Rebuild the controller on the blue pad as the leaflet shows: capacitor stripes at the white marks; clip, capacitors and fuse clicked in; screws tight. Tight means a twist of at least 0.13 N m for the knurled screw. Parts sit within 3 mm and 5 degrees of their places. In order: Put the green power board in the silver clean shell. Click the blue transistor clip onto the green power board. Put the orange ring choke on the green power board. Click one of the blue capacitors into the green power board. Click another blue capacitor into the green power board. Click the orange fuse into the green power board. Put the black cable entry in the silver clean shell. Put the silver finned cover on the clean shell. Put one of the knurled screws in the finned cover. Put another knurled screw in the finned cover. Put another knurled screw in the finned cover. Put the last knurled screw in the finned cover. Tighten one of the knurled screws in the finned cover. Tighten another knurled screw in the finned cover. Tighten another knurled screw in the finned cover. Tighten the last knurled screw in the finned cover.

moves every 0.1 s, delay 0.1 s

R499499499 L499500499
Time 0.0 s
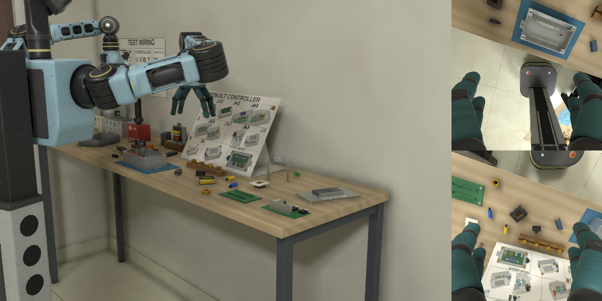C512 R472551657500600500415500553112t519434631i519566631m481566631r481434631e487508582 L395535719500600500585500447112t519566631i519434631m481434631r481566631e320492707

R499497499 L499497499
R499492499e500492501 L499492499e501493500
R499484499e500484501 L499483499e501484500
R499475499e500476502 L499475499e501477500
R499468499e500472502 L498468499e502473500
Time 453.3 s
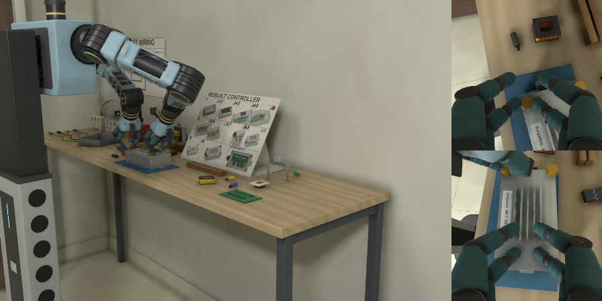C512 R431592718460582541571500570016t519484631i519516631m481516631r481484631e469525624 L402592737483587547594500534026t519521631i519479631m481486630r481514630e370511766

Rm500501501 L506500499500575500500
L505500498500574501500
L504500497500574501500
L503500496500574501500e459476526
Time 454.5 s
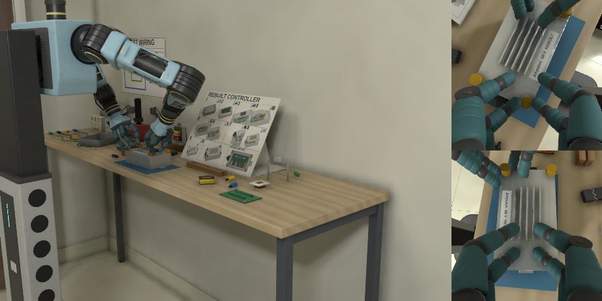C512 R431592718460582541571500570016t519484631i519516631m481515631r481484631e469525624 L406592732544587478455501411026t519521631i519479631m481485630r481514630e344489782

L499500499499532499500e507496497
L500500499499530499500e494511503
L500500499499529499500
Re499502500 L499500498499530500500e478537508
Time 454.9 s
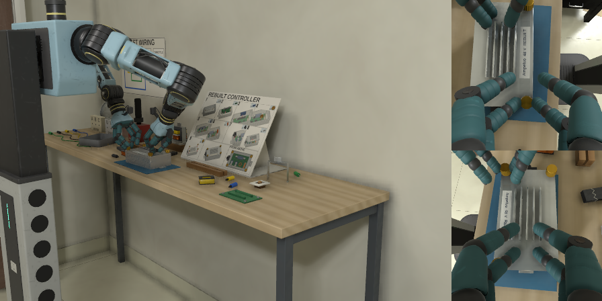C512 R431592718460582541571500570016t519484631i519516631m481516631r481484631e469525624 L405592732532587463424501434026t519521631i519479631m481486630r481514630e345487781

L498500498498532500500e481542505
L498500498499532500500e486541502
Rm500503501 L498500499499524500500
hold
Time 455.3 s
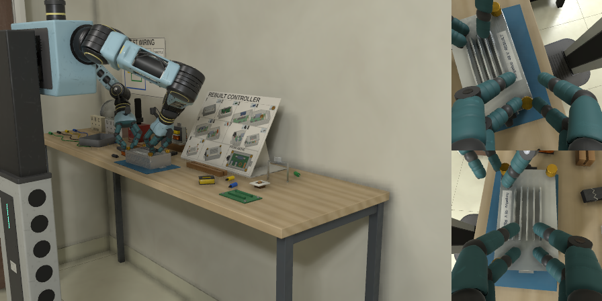C512 R431592718460582541571500570016t519484631i519516631m481516631r481484631e470525624 L404592731518587454406500465026t519521631i519479631m481487629r481515630e339499783

hold
hold
hold
hold
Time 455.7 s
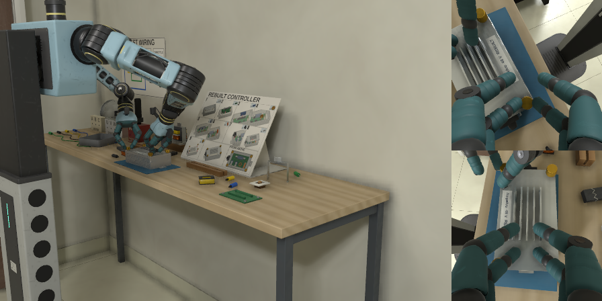C512 R431592718460582541571500570016t519484631i519516631m481516631r481484631e470525624 L404592731512587452403500476026t519521631i519479631m481487629r481515630e338503783

Lm500490500r500510500
Lm500492499r500509499
Lm500493498r500508498
Lm500492500r500507500
Lm500496501r500502501
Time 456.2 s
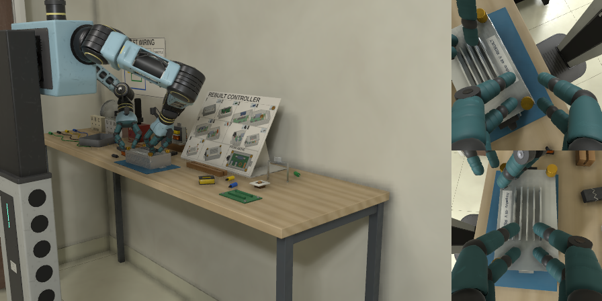C512 R431592718460582541571500570016t519484631i519516631m481516631r481484631e470525624 L404592731512587452403500476026t519521631i519479631m481480629r481522629e338503783

Lm500499502r500500502
Lm500501502r500498502
hold
hold
Rr500494503
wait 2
L501499500500489500500
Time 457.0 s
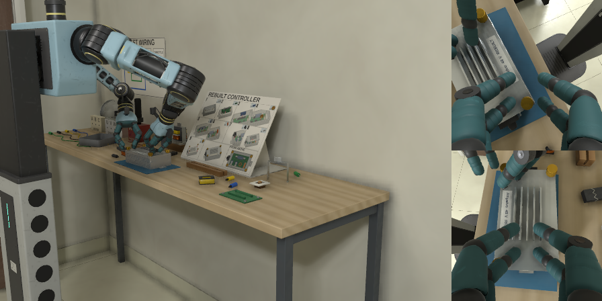C512 R431592718460582541571500570016t519484631i519516631m481516631r481484631e470525624 L404592731512587452403500476026t519521631i519479631m481477631r481523631e338503783

L502499501500475500500e488496502
L502499502500459500500e473504503
L502498502500447500500e465516501
L502498502500439500500
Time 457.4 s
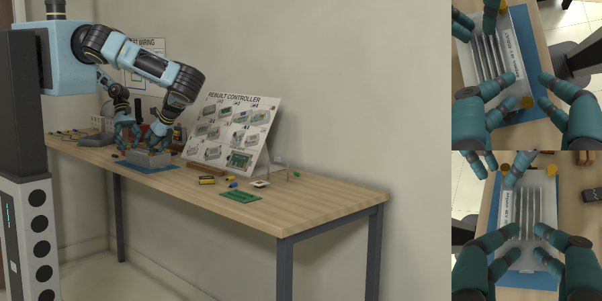C512 R431592718460582541571500570016t519484631i519516631m481516631r481484631e470525624 L404592731522587456411500454026t519521631i519479631m481477631r481523631e335502783

L503498502500435499500
L504498504500431498500
L504498506501428498500
L503497507501425497500
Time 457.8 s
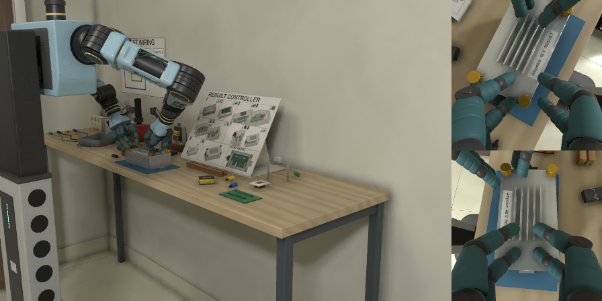C512 R431592718460582541571500570016t519484631i519516631m481516631r481484631e470525624 L405592733545588486471499404026t519521631i519479631m481478631r481523631e324512782

Rr500493503 L502497507502423497500
L500497506502423497500e537549474
L498498505502423498500e552536475
L496499503501423499500e565517478
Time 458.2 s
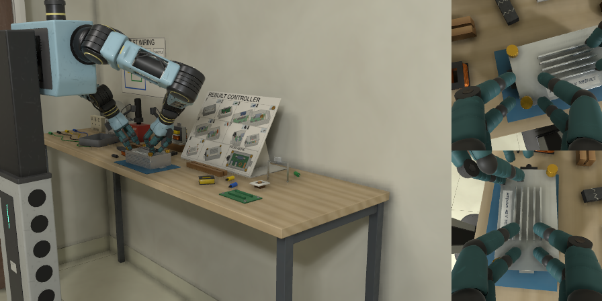C512 R431592718460582541571500570016t519484631i519516631m481516631r481484631e470525624 L406592736541587526554500416026t519521631i519479631m481478631r481523631e329528776

L495500502502424500500e571500480
L494499501502424501500e570487482
Rr500492503 L494498500502425502500e562479483
L494498499502425502500e553473486
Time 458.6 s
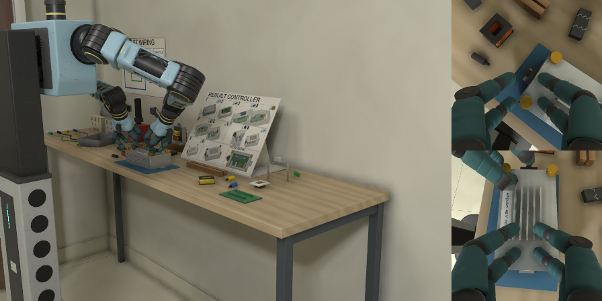C512 R431592718460582541571500570016t519484631i519516631m481516631r481484631e470525624 L403592737507587548599499488026t519521631i519479631m481478631r481523631e350531770

L495498498501425502500e543468490
L495498497501424501500e534464494
Rm500502502 L496497496500424501500e522468499
L497497495500424501500e506484503
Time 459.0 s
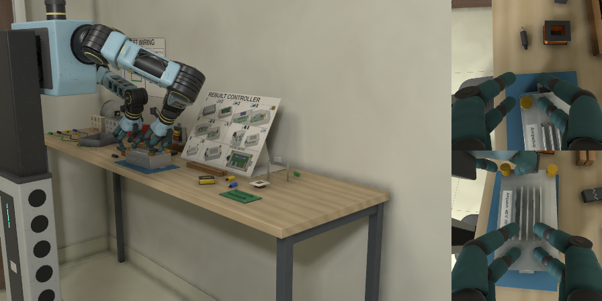C512 R431592718460582541571500570016t519484631i519516631m481516631r481484631e470525624 L401592737471587541581499558026t519521631i519479631m481478631r481523631e365522766

L498498494499424501500e490499508
L499499494499424500500
Rm500503501r500493502 L500500495499425500500
L500501495499431501500
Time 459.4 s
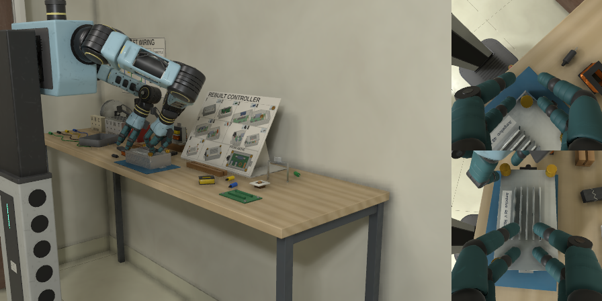C512 R431592718460582541571500570016t519484631i519516631m481515631r481484631e470525624 L400591734451587505508499600026t519521631i519479631m481478631r481523631e364519768

Rm500504501 L501501497499443501500
L501501497499460500500
L501500498499478500500
L500500499499490500500
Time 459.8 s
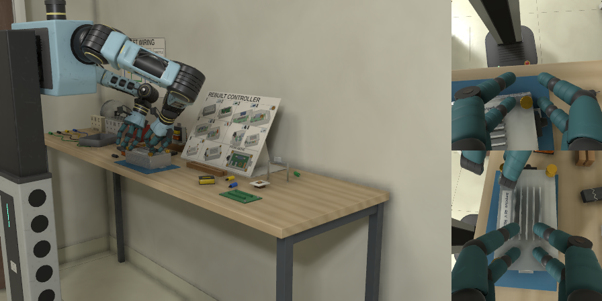C512 R431592718460582541571500570016t519484631i519516631m481516631r481484631e470525624 L400592732460587471440499580026t519521631i519479631m481478631r481523631e354522773

hold
hold
hold
Rm500504501 L500500500m500509500r500493500
Lm500517494r500483495
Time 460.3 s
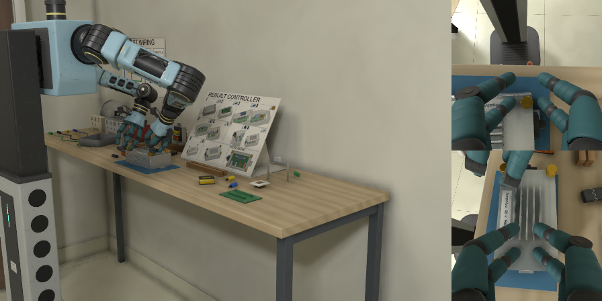C512 R431592718460582541571500570016t519484631i519516631m481516631r481484631e470525624 L400592732461587468436499576026t519521631i519479631m481478631r481523631e352522773

Lm500517494r500483494
Lm500517493r500483493
Lm500517493r500483493
hold
hold
Rm500504502
hold
Rr500493503
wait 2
L499500501500512500500
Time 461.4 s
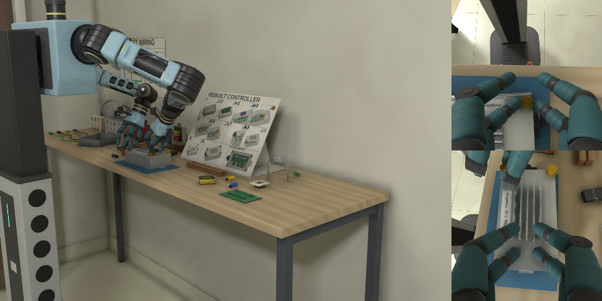C512 R431592718460582541571500570016t519484631i519516631m481516631r481484631e470525624 L400592732461587468436499577026t519521631i519479631m481486629r481515630e352522773

L499500502500526500500
L499500503500545500500
L499500504500559500500
L499500505500569500500
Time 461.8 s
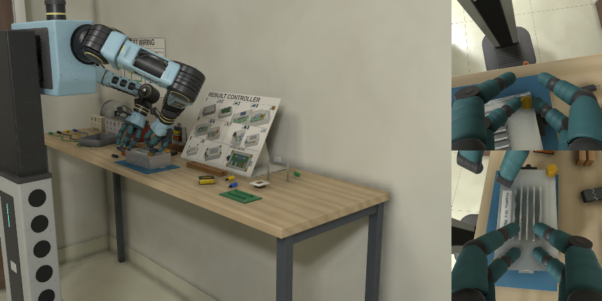C512 R431592718460582541571500570016t519484631i519516631m481516631r481484631e470525624 L400592732457587475450500586026t519521631i519479631m481486629r481514630e357521771

L500500505500573500500
Rm500505502 L501500505500575501500
L503499505501575501500
L504499504501575501500
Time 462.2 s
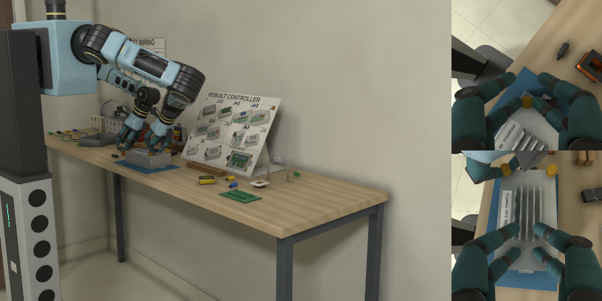C512 R431592718460582541571500570016t519484631i519516631m481516631r481484631e470525624 L400592735453587517535500594026t519521631i519479631m481486629r481515630e366518767

L504500503500575500500
L505500502500575500500
L505500501500575500500e500470508
L505500500500574501500e496465511
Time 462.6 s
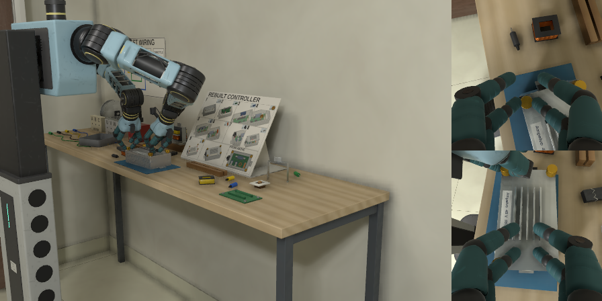C512 R431592718460582541571500570016t519484631i519516631m481516631r481484631e470525624 L402592737483587547594500534026t519521631i519479631m481486630r481514630e370511766

L505500499500574501500
L504500498500574501500
L503500497500574501500
L502500496499574501500e458478526
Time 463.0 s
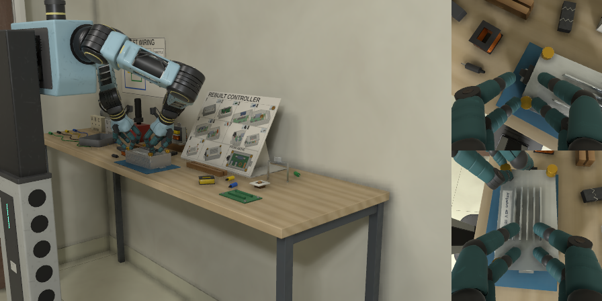C512 R431592718460582541571500570016t519484631i519516631m481516631r481484631e469525624 L405592737525586544587500451026t519521631i519479631m481485630r481514630e368500770

L501500495499574501500e439490533
L500500495499575500500e429498532
L499500495499573499500e440496522
L499500496499563499500e460492512
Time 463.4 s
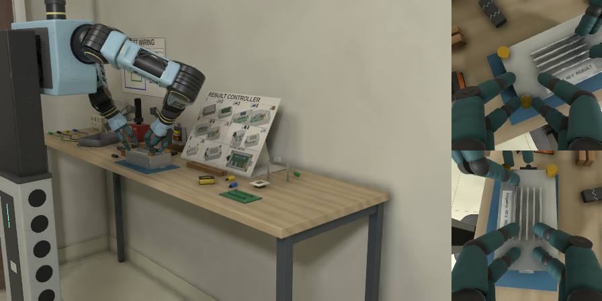C512 R431592718460582541571500570016t519484631i519516631m481516631r481484631e469525624 L406592734547588510519501402026t519521631i519479631m481485630r481514630e352494779

L499499497499551499500e483484504
L499499498499542499500e501480498
Rm500505501 L499500498499538500500e508484496
L499500499499534500500e509488496
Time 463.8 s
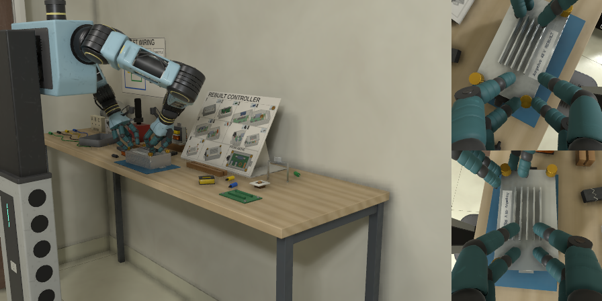C512 R431592718460582541571500570016t519484631i519516631m481516631r481484631e470525624 L405592733545587481460501408026t519521631i519479631m481485630r481513630e343490782

L499500499499531500500e508494497
L500500499499530499500e497508502
L500499498499530499500e485525506
Rr500492503 L499499498499531500500e479536508
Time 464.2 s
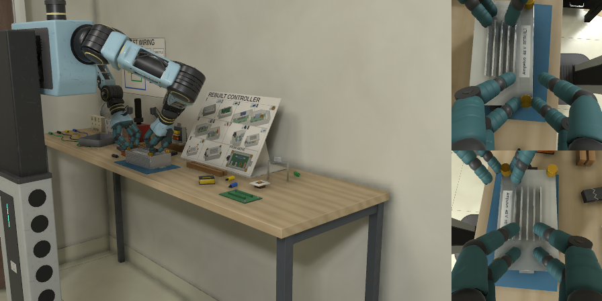C512 R431592718460582541571500570016t519484631i519516631m481516631r481484631e470525624 L405592732532587464425500434026t519521631i519479631m481486630r481514630e345487781

L498499498498533500500e480542505
Rm500504502 L498499498499532500500e485540502
L498499498499524500500
Rm500504502
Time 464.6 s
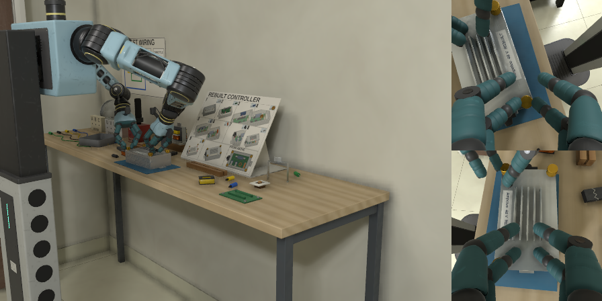C512 R431592718460582541571500570016t519484631i519516631m481516631r481484631e470525624 L404592731517587454406500465026t519521631i519479631m481486630r481514630e339499783

hold
hold
L500500499
hold
